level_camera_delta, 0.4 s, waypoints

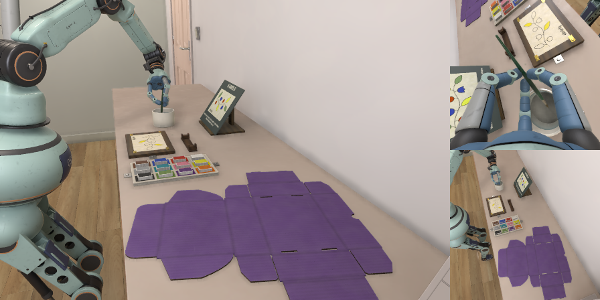R -245 304 1350, 22 64 -74, -62 67 40, 10, tips 0 -13 146, 10 6 145, -12 7 147. Base. Camera 418, 0 35 94, 100 0 0

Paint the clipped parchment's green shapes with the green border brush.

R519500508500500500490t500501499i496498498m502501499 B500500500
